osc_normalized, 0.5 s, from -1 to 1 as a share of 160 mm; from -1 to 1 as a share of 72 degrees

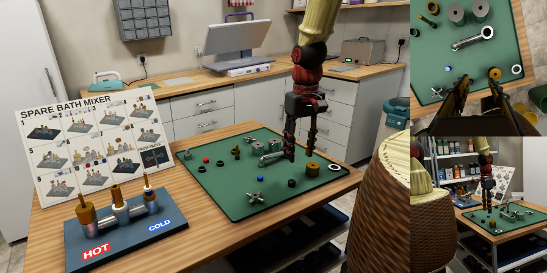R 419 -40 100, 1 1 -100, -36 -93 -1, 50. Base. Camera -20 533 486, 78 -46 -42, -54 -84 -7

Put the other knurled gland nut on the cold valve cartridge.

[-0.073, -0.300, -0.154, 0.000, 0.001, 0.082, 0.24, 0.000, 0.000, 0.000]
